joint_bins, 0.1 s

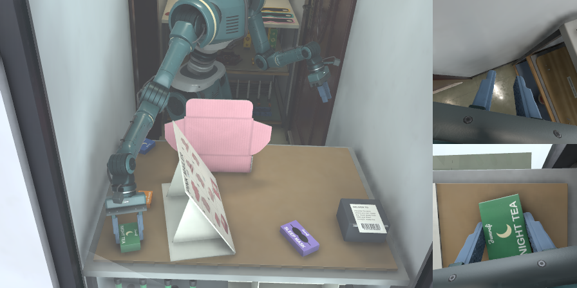R joints 5 55 54 31 39 -56 -29, 232 -851 831, 34 -37 -87, -74 -68 0, 54. L joints 16 10 -23 111 6 -94 21, 489 139 900, 49 -5 -87, -8 -100 1, 28. Torso joints 455. Base. Camera 837 -1519 1769, -38 73 -57, 88 48 4

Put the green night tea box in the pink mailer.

118 127 133 149 127 114 138 119 128 128 128 128 128 128 128 65 128 128 128 128
